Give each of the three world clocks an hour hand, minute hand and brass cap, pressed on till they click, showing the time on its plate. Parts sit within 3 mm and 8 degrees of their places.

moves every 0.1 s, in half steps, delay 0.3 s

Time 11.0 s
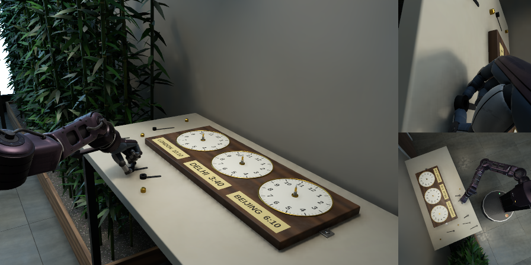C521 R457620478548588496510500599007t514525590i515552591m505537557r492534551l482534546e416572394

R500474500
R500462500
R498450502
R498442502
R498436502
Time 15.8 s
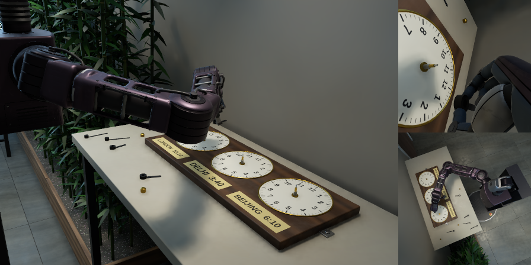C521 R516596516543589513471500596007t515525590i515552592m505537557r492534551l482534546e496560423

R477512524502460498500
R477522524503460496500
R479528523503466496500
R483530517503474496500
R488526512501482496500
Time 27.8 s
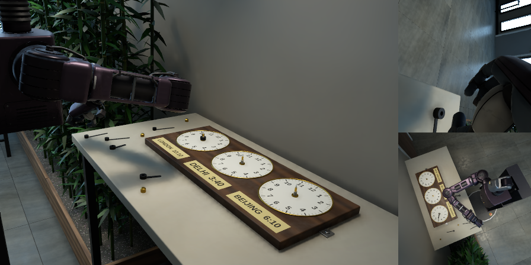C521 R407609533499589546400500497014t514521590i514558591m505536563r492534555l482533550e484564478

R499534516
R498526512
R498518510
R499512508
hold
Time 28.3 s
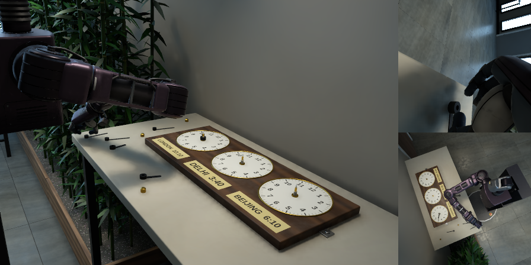C521 R407617536499589546400500497014t514521590i514558591m505536563r492534555l482533550e482568479

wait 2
R500500498t500504500i500495500
hold
Rt501504500i501495500
Rt501503500i501495500
Ri500495500
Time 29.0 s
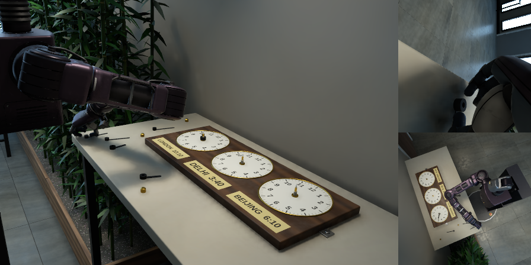C521 R407619537499589546400500497012t514521590i514557591m505536563r492534555l482533550e481570479

Rt500498500i500495500
Rt500498500i500499500
Rt500502499i500498498m500500499r500500499l500500499
Rt500504499i500497498m500500497r500500497l500500498
Rt500505498l501500498
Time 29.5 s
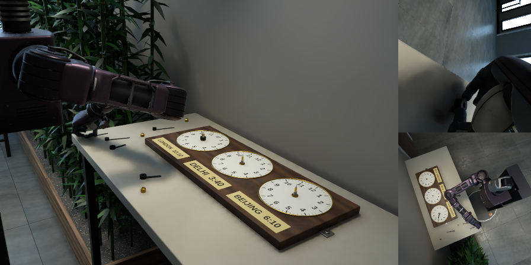C521 R407619537499589546400500497005t515525590i515549592m506536563r492534555l482533550e481570479

Rt500504499i500496499m500500497r500500498l501500498
Ri501496498m500500497r500500498l501500498
Ri501495498r500500498l500500498
Rt501504499m500500497r500500498l500500498
hold
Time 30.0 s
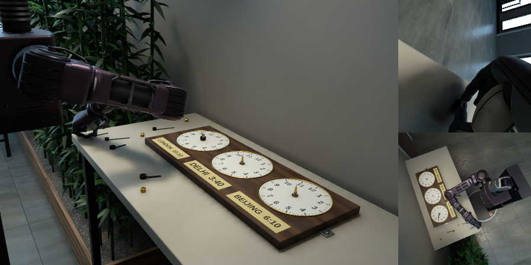C521 R407619537499589546400500497004t515526590i515549592m506536560r492534552l483533548e481570479

hold
Rm500501498r500501499l500501499
hold
R500502500
Rr499501499l500501499
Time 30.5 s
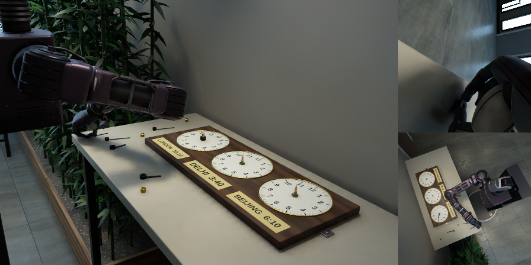C521 R407619537499589546400500497004t515526590i515548592m506536556r492534550l482533546e481570479

hold
hold
R498494500
R500484500
R504466499500502500500
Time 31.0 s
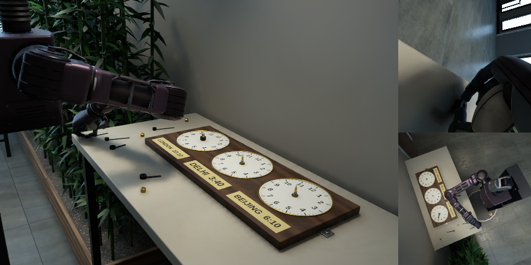C521 R407619537499589546400500497004t515526590i515548592m506537554r491535549l482534544e481570479

R515450499500504502500
R535436497498512502500
R558428493496520501500
R580432489494526501500
R596442488494530501500e541448436
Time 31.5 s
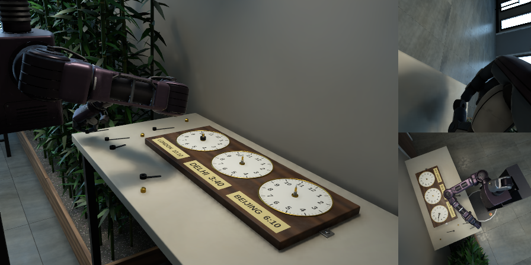C521 R408613537499589546400500498004t515526590i515548592m506537554r491535549l482535544e483566478

R604458487494534501500e539458426
R610470488496538501500e534470419
R612484487496538501500
R614494487496538499500
R612500487496538499500
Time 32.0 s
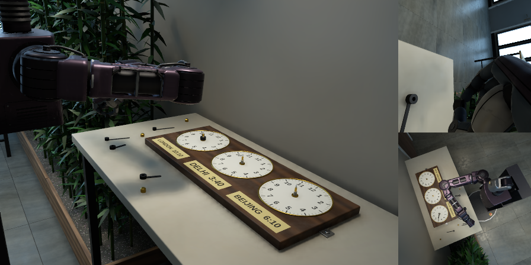C521 R430597534508591541402499521004t515526590i515548592m506537554r491535549l482535544e493554464

R612500489498538498500
R614500487500538498500
R614500487501538496500
R612502487501538496500e501494451
R612504489503538494500e500494457
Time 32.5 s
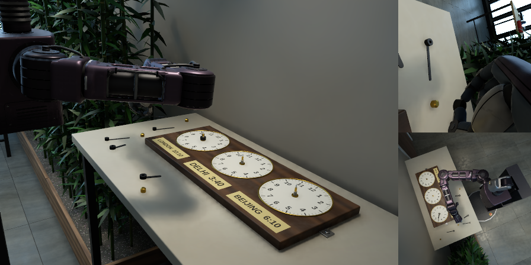C521 R459595531520592534415500552004t515526590i515548592m506537554r491535549l482535544e498551445

R610514488503538494500e499502463
R606524488503536494500e499508473
R592530489505532495500
R573532491505524495500
R546526494503516496500
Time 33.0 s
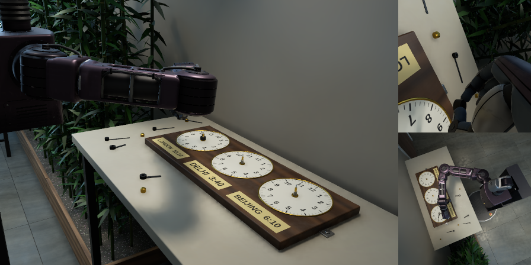C521 R489597527533591527437500578004t515526590i515548592m506537554r491535549l482535544e498551434

R523520498500508498500
R506508501500504498500
hold
hold
hold
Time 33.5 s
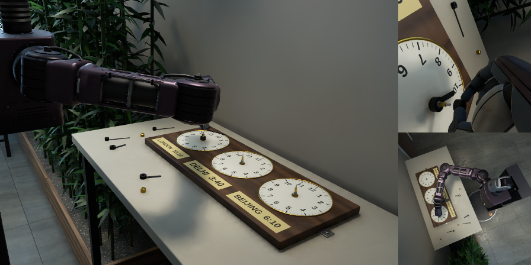C521 R506604525540589522453499588004t515526590i515548592m506537554r491535549l482535544e498554431

R498500500
hold
R498502502500498500500
R495504503500496500500
R493506505500494500500
R495508505500494500500
R495508503
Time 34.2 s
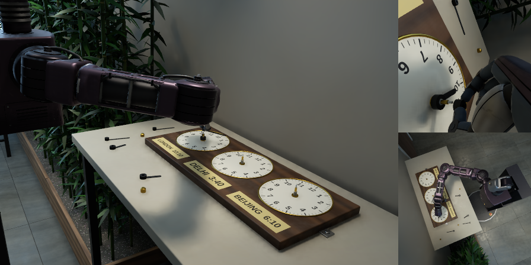C521 R507604525541589522453499588004t515526590i515548592m506537554r491535549l482535544e498555431

R498508502
R498508500
R498510500
R498510502
R498510502
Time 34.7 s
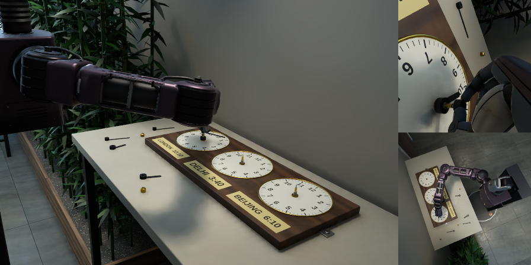C521 R506607526539589524450499586004t515526590i515548592m506537554r491535549l482535544e497556431

R498508502
R498498502t499505498i501495497
hold
hold
hold
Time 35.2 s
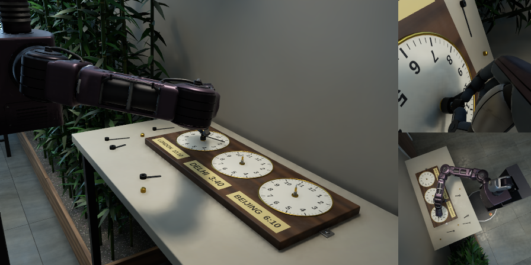C521 R506609526540589524450499586004t515526590i515548592m506537554r491535549l482535544e497557432

hold
hold
R498500502
R498504502
R498506502
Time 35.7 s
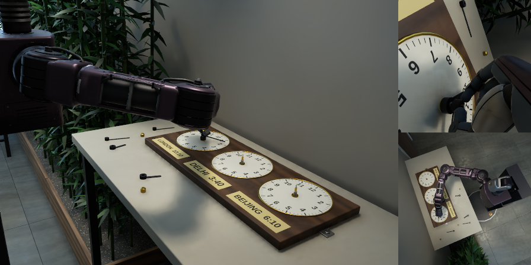C521 R506608526540589524450499586004t515526591i516548592m506537554r491535549l482535544e497557432

R498508502
Rt500504499i500496498m500500501
Ri501496498
Ri501495498
Rt501505499
